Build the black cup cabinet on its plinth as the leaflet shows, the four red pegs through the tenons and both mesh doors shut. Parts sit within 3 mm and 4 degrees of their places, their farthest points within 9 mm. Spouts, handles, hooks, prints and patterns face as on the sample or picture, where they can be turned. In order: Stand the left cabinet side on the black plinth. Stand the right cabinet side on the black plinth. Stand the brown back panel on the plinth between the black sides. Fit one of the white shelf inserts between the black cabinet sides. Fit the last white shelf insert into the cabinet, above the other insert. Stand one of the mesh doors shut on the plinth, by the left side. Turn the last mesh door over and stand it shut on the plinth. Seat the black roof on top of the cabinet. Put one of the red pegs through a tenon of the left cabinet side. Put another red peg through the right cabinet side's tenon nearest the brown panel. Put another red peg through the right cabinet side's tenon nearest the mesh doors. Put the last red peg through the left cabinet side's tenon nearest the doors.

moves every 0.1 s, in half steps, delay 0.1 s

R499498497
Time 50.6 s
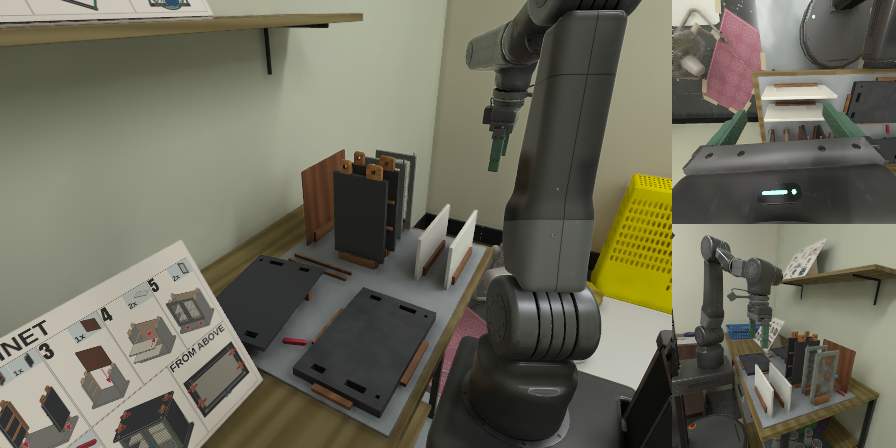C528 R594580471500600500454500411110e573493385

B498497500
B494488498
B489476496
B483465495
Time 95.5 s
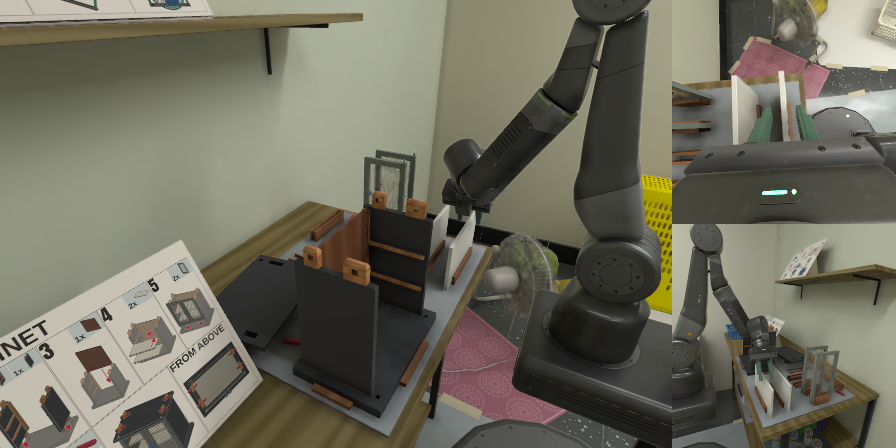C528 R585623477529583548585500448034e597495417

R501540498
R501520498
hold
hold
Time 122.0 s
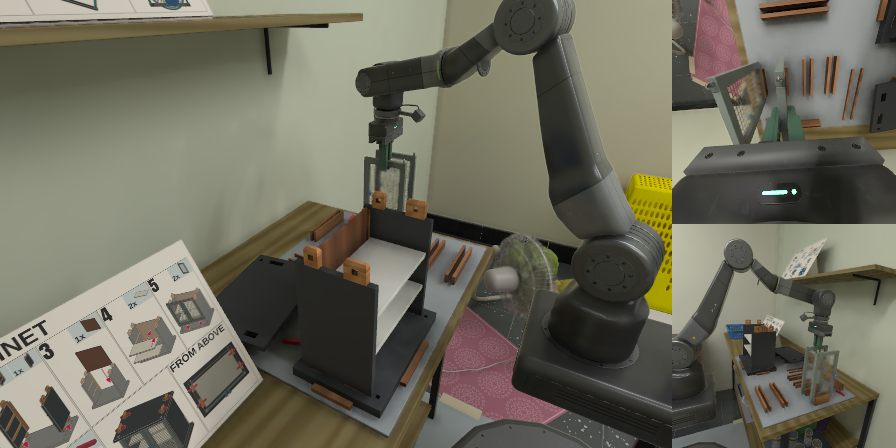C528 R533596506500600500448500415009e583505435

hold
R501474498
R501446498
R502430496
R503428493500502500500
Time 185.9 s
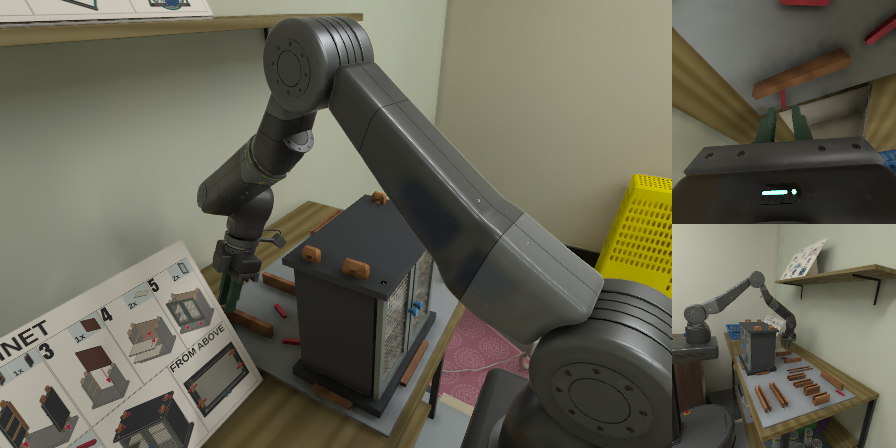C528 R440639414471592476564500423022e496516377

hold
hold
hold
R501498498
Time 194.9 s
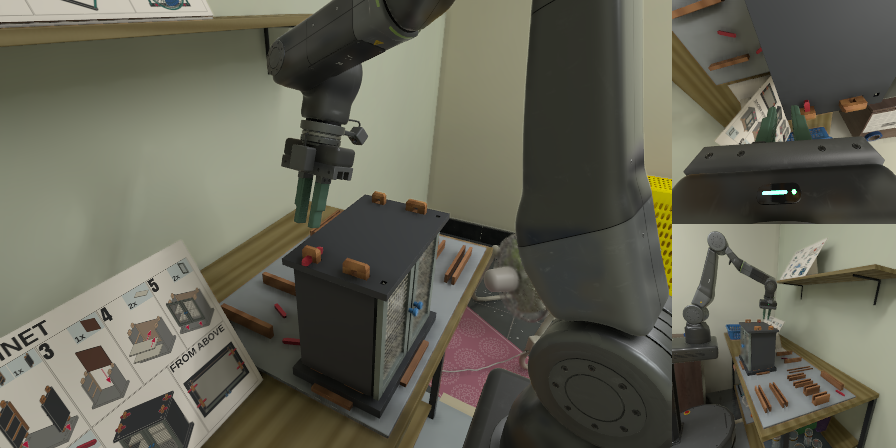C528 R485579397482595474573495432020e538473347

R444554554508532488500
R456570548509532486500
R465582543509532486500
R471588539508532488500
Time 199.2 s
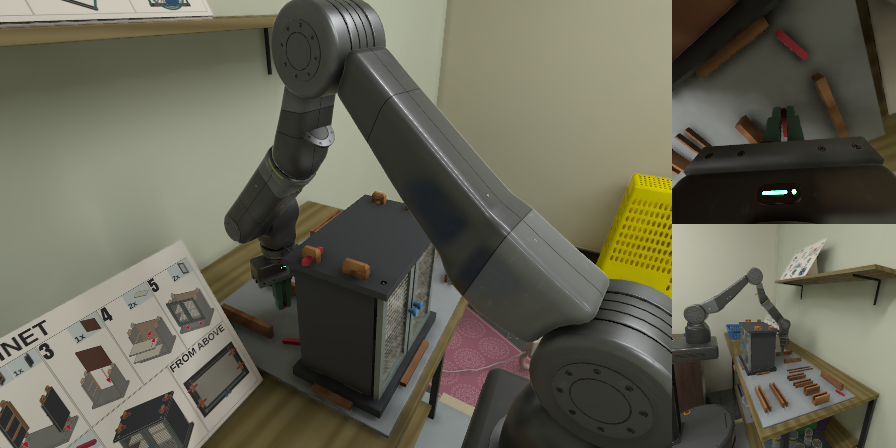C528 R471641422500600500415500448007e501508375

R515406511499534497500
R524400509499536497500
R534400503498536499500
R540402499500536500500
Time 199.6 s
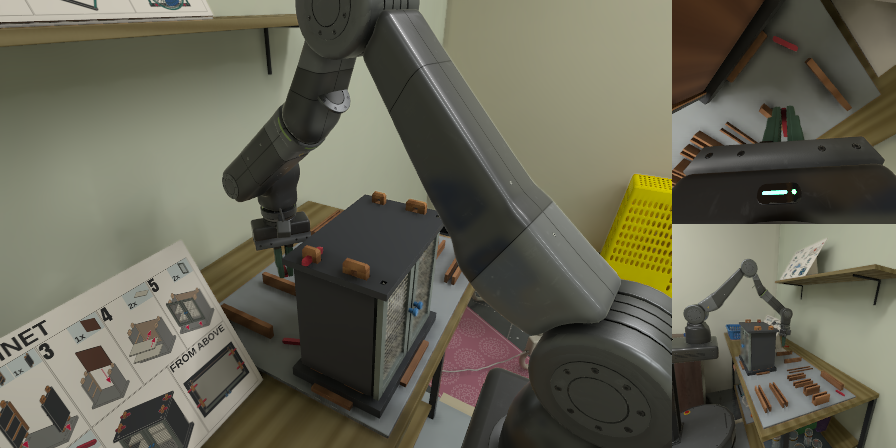C528 R475618425502600499403501475007e512494368

R546402497500534500500
R547402498500534500500
R548404496500534500500
R553408491501534498500
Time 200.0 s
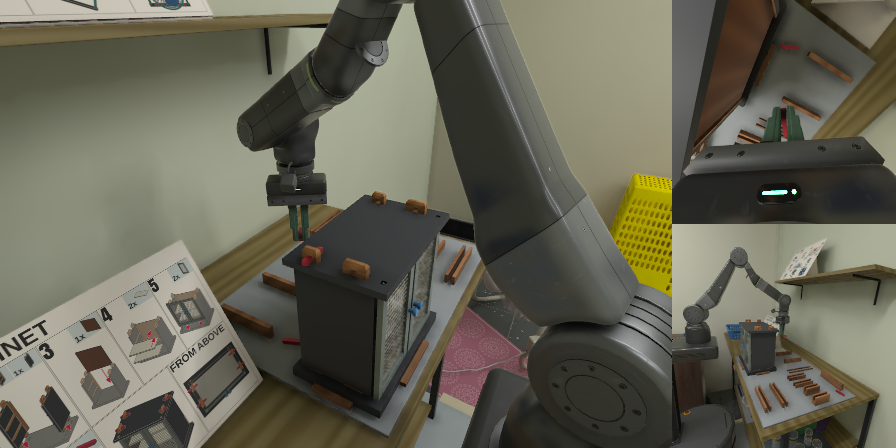C528 R485597425501600499400501502007e526482360

R559414488503536499500
R572432483502536501500
R582454476500536500500
R582478476500536500500
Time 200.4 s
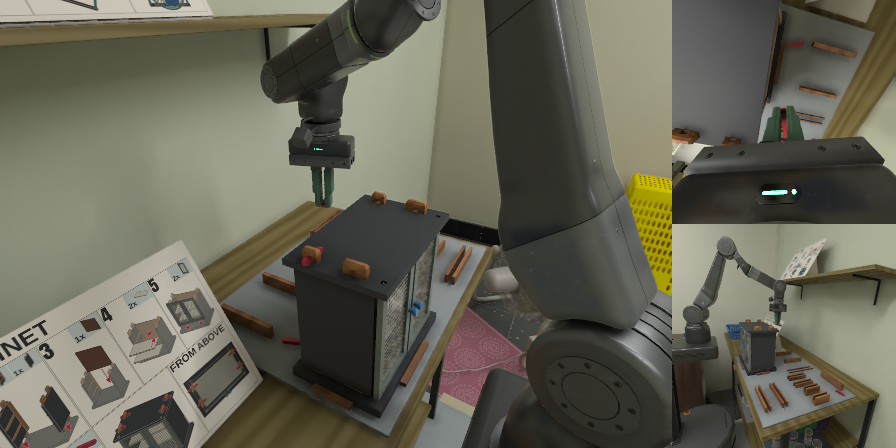C528 R499580422500600500404500529007e539474350

R575500480500534500500
R556520488500526500500
R532528497500516500500
R513520501
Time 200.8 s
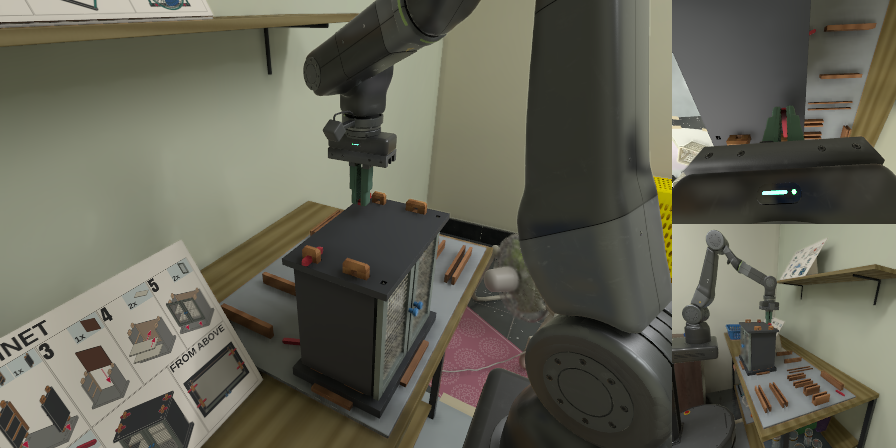C528 R513580418499600500413499549007e545471348

hold
R501500498
hold
R503500499
R506502507
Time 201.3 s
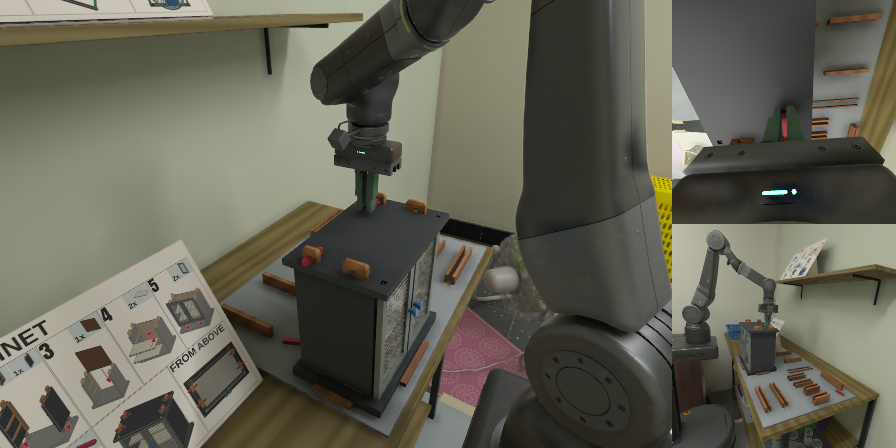C528 R514583419499600500414500551007e544472349

R510506516
R514506522
R517502525
R517498525
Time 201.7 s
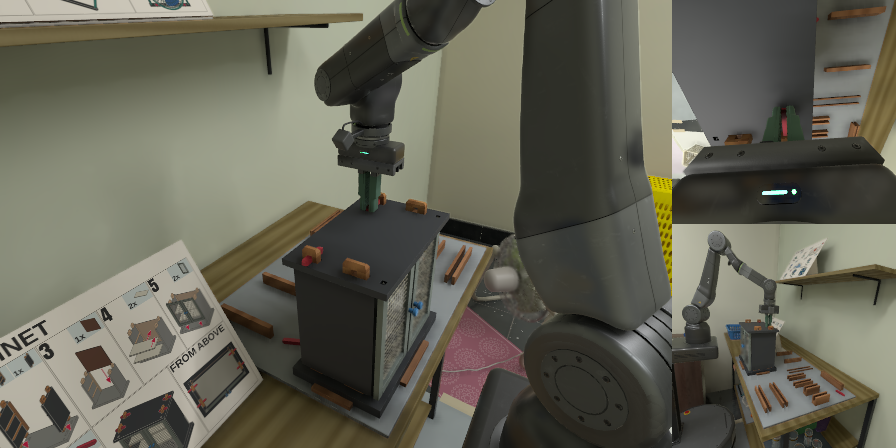C528 R516584422499600499414500551007e544473352

R515498520
R510498511
hold
hold
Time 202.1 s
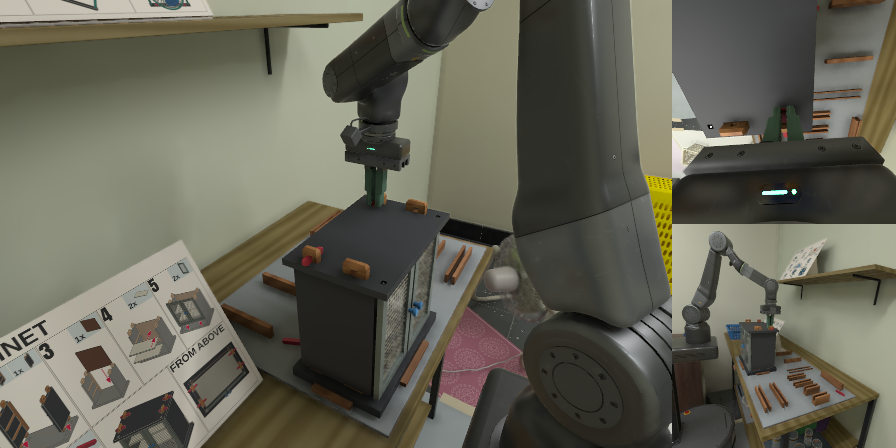C528 R519584427499600499414500551007e544474354

R499500497
hold
hold
R501498498500500500513
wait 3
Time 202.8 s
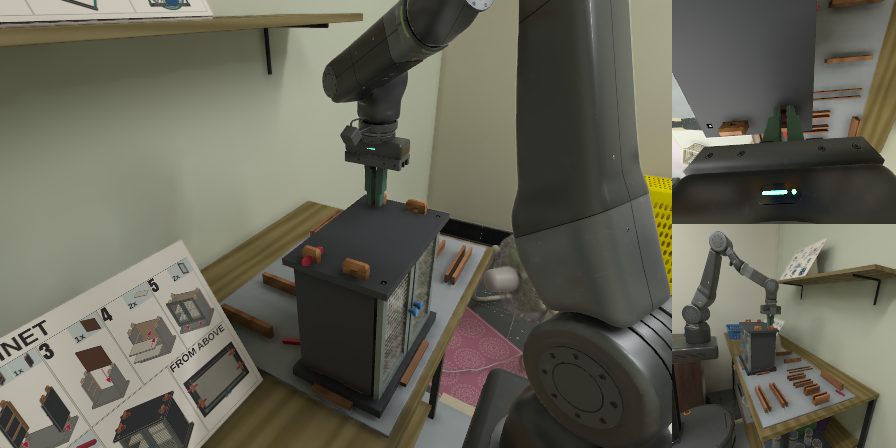C528 R519584427500600499414500551007e544474355

hold
hold
R502486496
R501462498
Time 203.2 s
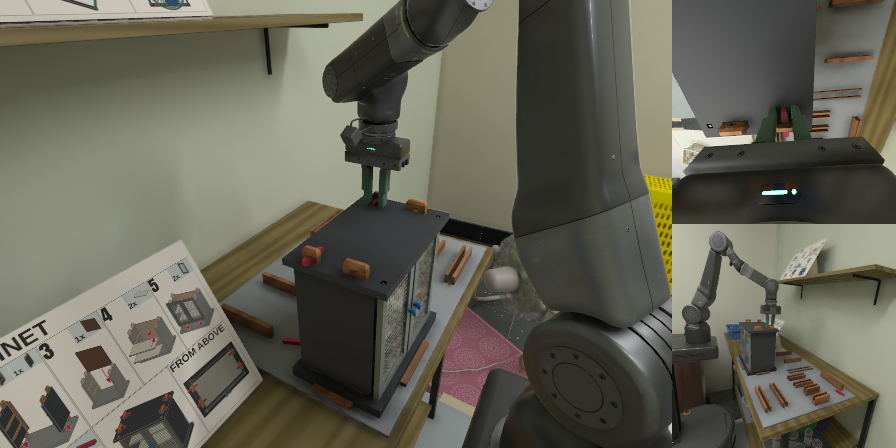C528 R519583427500600499414500551020e544473354

R487456499501508498500
R463470498502520496500
R437492497502528496500
R417506499502534496500
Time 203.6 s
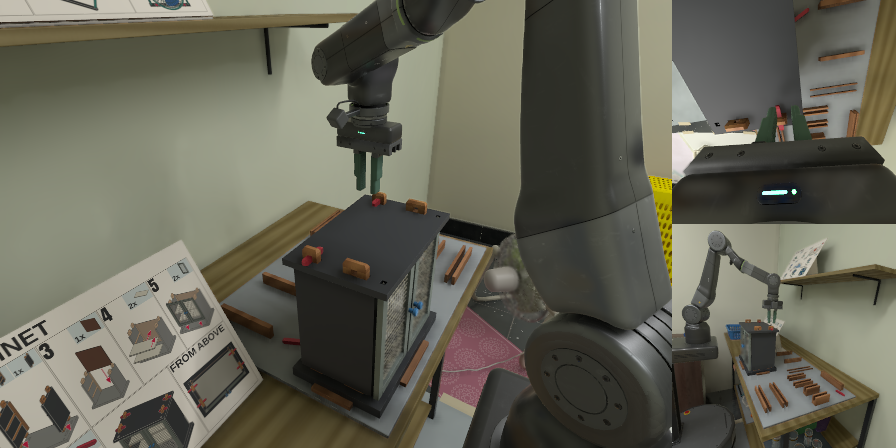C528 R514577427501600500420501560020e544473352

R407522497502538496500
R407540492502538496500
R416558486502536496500
R428572480502536496500
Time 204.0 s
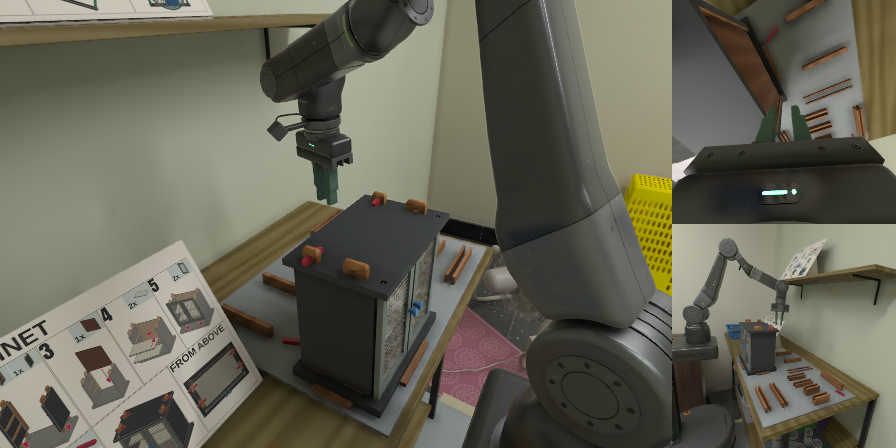C528 R494584426505600500440503580020e533478356

R437580473502536496500
R443584471502536496500
R449586468502536496500
R456588462503536499500
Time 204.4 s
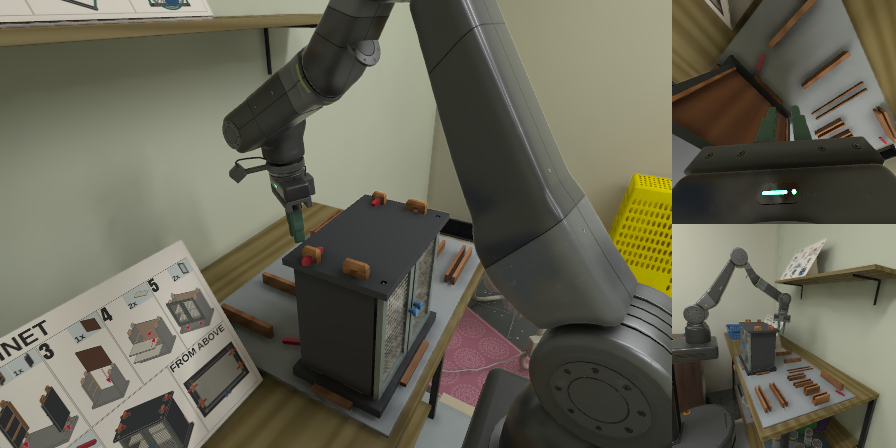C528 R478605420509600499468504595020e515488362

R468590454503536499500
R480590449503536499500
R488590446503536499500
R494590446504536500500
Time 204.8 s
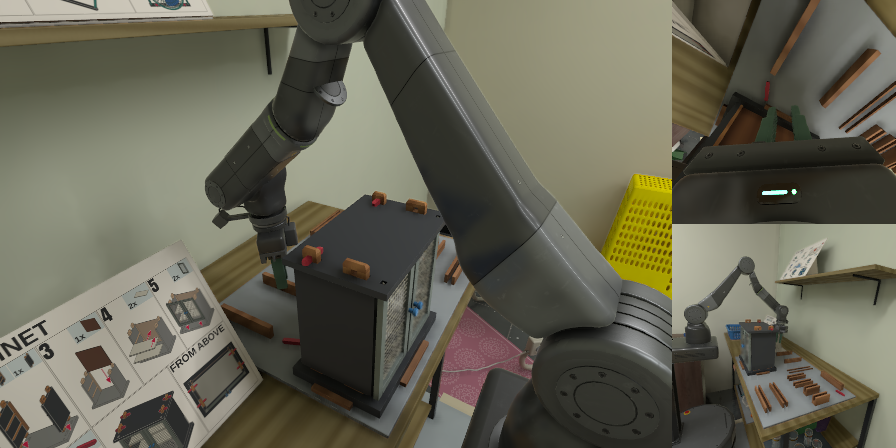C528 R472625409510599498495502600020e504497363

R497580454504532500500
R501562470503522499500
R503538484502514501500
R503514493
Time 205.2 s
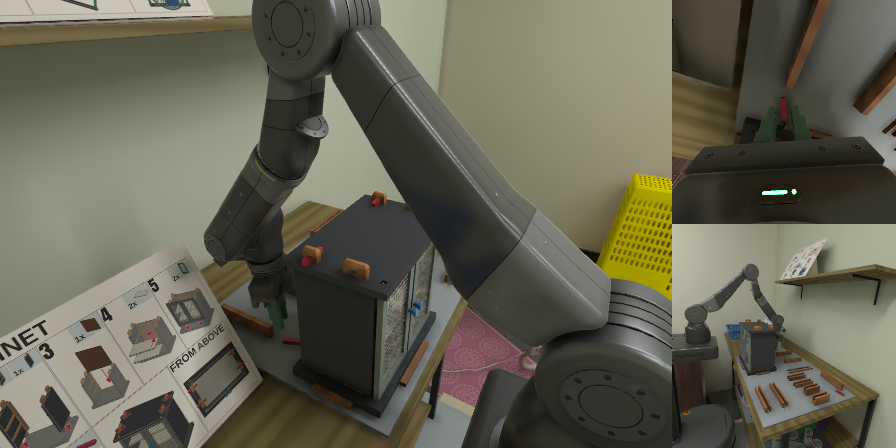C528 R472640402510599499514500599020e497503363

hold
hold
hold
hold
R502518501
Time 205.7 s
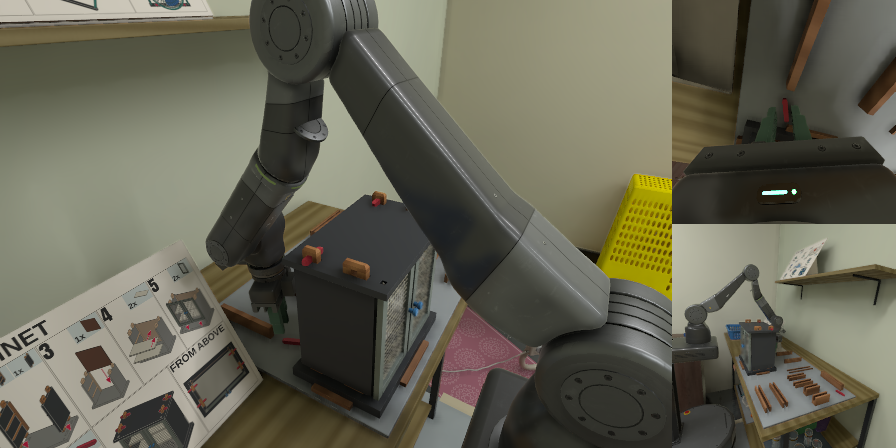C528 R472640402510600499514500599020e497503363

R504538502
R506544501
R507538499
R505522498
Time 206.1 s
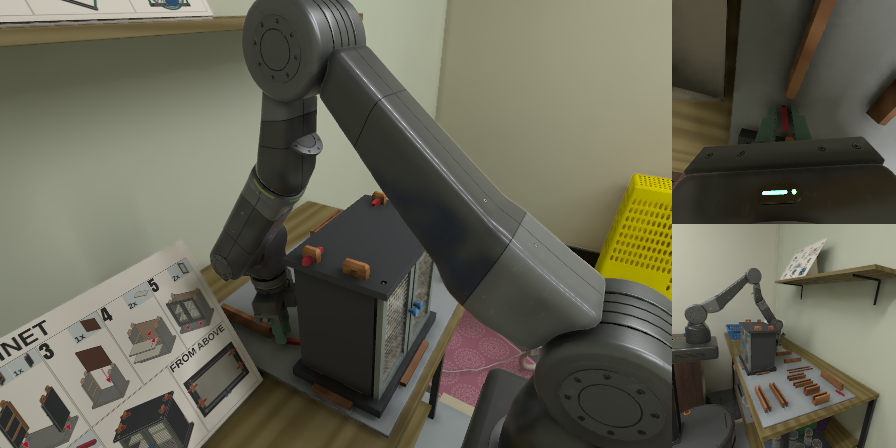C528 R473649403510599499514500599020e493509366

hold
hold
R500498500500500500480
hold
hold
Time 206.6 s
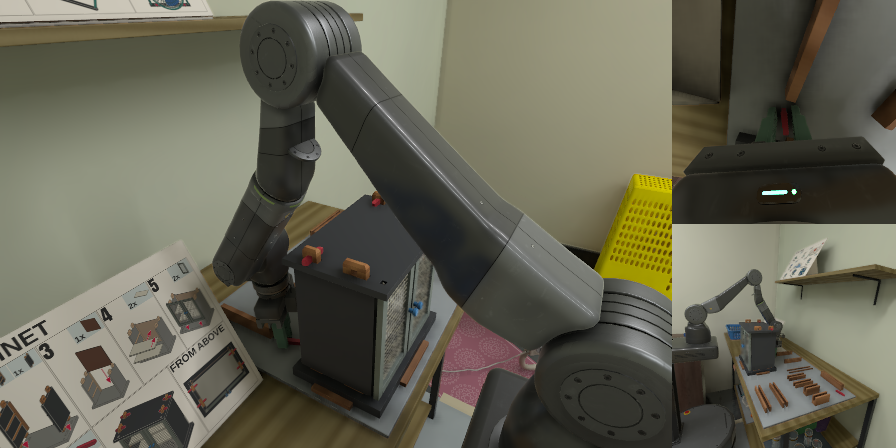C528 R473650403510599499514500599020e493510367

hold
hold
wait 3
R503482497
R503462497
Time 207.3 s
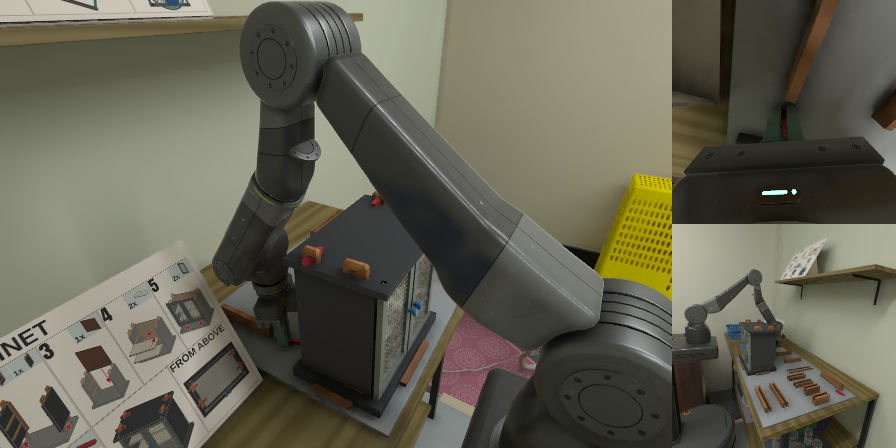C528 R473650403510599499514500599007e493510367

R503450497
R500446500
R499438513498492499500
R496430527496482498500
